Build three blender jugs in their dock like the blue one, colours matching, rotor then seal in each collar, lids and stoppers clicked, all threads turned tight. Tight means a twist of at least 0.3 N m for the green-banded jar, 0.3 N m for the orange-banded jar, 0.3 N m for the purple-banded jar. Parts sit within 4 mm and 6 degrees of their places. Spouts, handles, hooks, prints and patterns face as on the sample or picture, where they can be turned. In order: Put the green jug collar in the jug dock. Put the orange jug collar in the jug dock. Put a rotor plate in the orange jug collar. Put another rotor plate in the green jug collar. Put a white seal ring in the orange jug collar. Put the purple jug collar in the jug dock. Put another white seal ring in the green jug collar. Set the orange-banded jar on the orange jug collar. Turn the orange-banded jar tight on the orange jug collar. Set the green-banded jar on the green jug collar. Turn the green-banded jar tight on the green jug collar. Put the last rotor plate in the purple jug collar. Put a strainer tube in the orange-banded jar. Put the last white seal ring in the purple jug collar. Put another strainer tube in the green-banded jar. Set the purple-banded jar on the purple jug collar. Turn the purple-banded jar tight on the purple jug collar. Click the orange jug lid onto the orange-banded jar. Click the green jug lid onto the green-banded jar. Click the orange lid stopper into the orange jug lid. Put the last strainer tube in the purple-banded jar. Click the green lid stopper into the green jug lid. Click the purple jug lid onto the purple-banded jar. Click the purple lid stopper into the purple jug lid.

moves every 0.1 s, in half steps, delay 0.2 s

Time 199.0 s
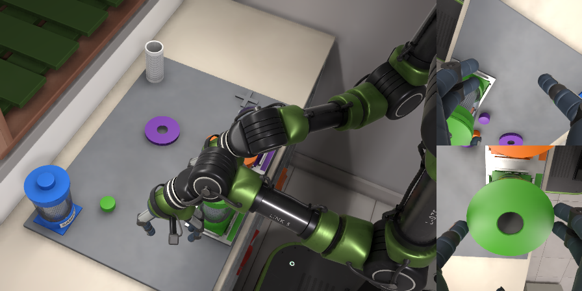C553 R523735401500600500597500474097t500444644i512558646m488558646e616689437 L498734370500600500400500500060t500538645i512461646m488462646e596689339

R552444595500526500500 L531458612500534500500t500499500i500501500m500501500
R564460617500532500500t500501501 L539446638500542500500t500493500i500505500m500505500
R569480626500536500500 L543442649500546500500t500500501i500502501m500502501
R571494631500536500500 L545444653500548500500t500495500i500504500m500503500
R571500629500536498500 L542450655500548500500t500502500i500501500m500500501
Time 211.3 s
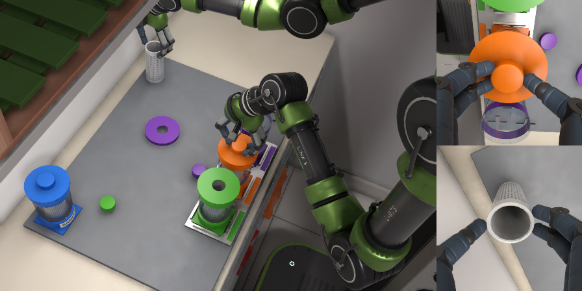C553 R477744520500600500578500437047t500467645i512532646m488531647e567667473 L534732427501600500411501545033t500525644i512475646m488474646e585697343

Rm500499500 Lt500508502
Rt500506499i500496499m500497499
Rt500511498i500492499m500494499 Lt500503501
R502496498t500513497i500490498m500491498 L500496498i500499500
R505492495 L496480497
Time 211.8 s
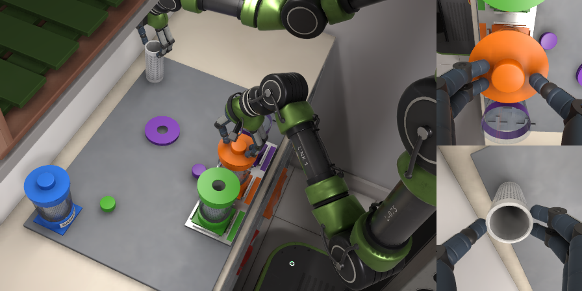C553 R477744520500600500578500437045t500468645i512531646m488530647e567667473 L534732427500600500411501545046t500532646i512470646m488469647e585697343

R512484490t500512497i500489498m500490498 L491460494
R529470472500502500500 L467448489500496500500
R550454453 L440450480500492500500
R574438429 L409476472500488500500
R588422415500504500500 L390504466500488500500
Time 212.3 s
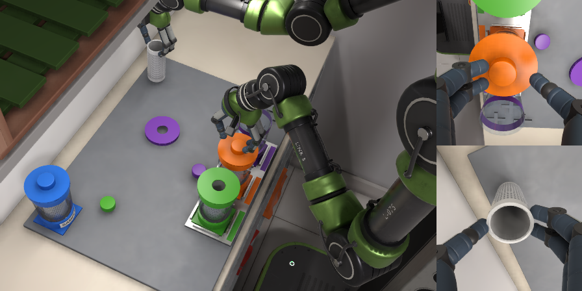C553 R481740516499600500577500437044t500469645i512531646m488530647e574674469 L529725426501600500410501543046t500532646i512469646m488469647e583697346

R598410406 L380534463500486500500
R598400404498504498500 L376552462500486502500
R600398406498504498500 L377572460500486502500
R598398406498504498500 L378586463500486502500
R600408406498504498500 L378596463500484502500
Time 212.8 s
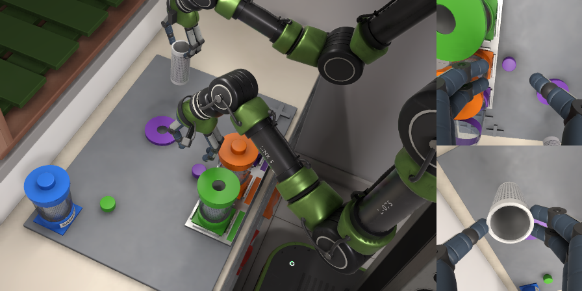C553 R501720496499600500576501435044t500469645i512531646m488530647e593689457 L503732418501600500406501534047t500532646i512469646m488469647e577696352

R600420404498504498500 L378600463500484502500
R600438404 L376596462500484502500
R598452404498504498500 L378590463499486504500
R598470406 L380576465501486504500
R598484406500504498500 L390562466502488502500
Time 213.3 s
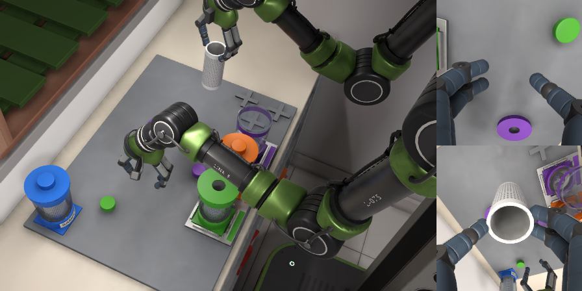C553 R523704475499600500574501433044t500469645i512531646m488530647e608694449 L475753410502600499403502523047t500532646i512469646m488469647e563693358

R598496408500504498500 L413542474502490502500
R590500415 L440526482500492502500
R573504433498502498500 L469512491
R552506454498502498500
R528506474
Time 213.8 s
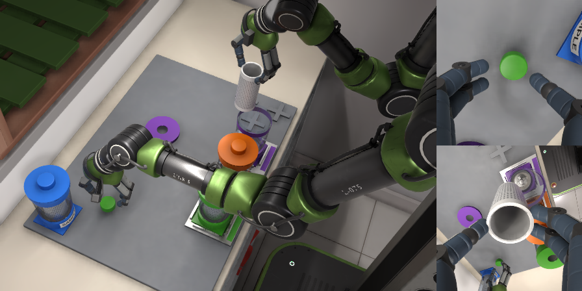C553 R542702456499600500572501431044t500469645i512531646m488530647e626697444 L457763405501600500401501515047t500532646i512469646m488469647e548688363

hold
hold
hold
hold
R502504500 L502504500
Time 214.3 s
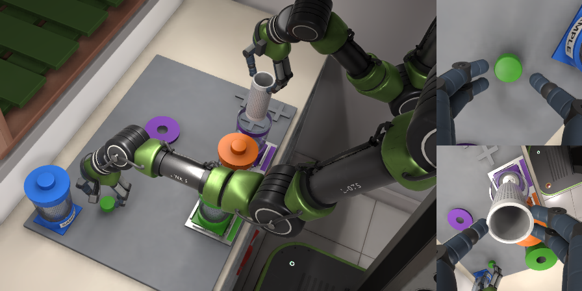C553 R546703453500600500572500431044t500469645i512531646m488530647e629697444 L456763405501600500401501515047t500532646i512469646m488469647e548688363

R504514501 L502512500500500502500
R504540501 L502522500
R504564501 L502526498
R502588500 L502522500
R502602500 L502514500
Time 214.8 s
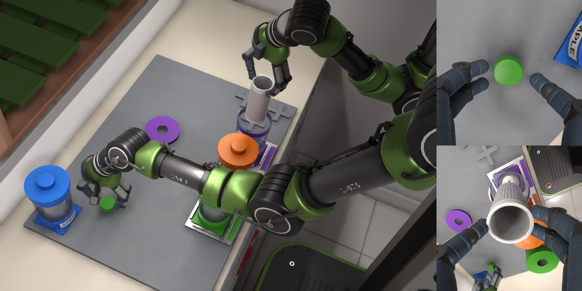C553 R546709453500600500572500431044t500469645i512531646m488530647e633697444 L456766405500600500401500515047t500532646i512469646m488469647e548687363

R502606498 L500506500
R504598499
R504578499
R502556498
R502534500
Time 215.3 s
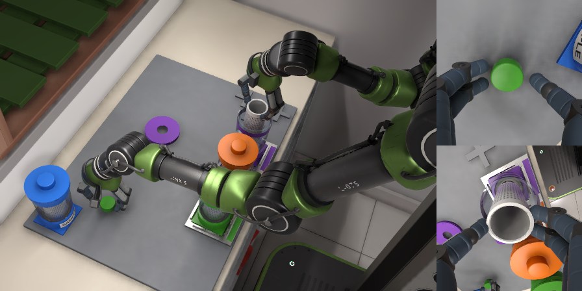C553 R546731453501600500572499431044t500469645i512531646m488530647e642696445 L456768405500600500401500515047t500532646i512469646m488469647e547687364

R500520500
hold
R502502498
hold
hold
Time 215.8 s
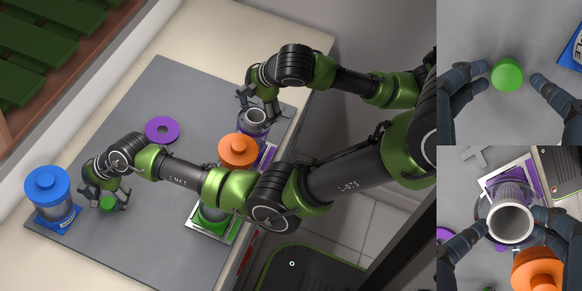C553 R546736453500600500572500431044t500469645i512531646m488530647e643696445 L456768405500600500401500515047t500532646i512469646m488469647e547687364

hold
Rt500508499i500492499m500492499 Lt500496500i500504500m500504500
Rt500503500i500497500m500497500 Lt500495500i500505500m500505500
Rt500499500i500501500m500501500 Lt500495500
Rt500498500i500502500m500502500 Lt500495500i500505500m500505500
Rt500497500i500503500m500503500 Lt500495500i500505500m500505500
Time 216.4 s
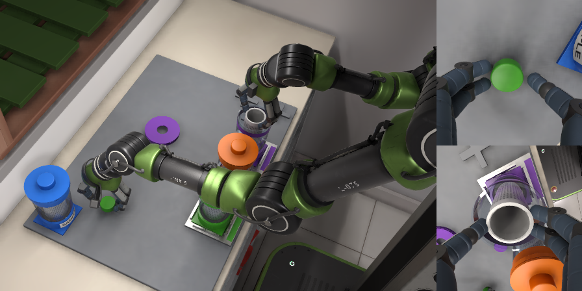C553 R546736453500600500572500431046t500468645i512532647m488531647e643696445 L456768405500600500401500515038t500528646i512473646m488473647e547687364

Ri500503500 Lt500495500i500505500m500505500
Rt500497500i500504500 Lt500495500i500505500m500505500
Rm500502500 Lt500499500i500501500m500501500
Rt500496500i500505500m500503500 Lt500493498i500505499m500505499
Lt500487495i500509497m500510497
Rt500495499i500506500 Lt500483494i500512496m500513496
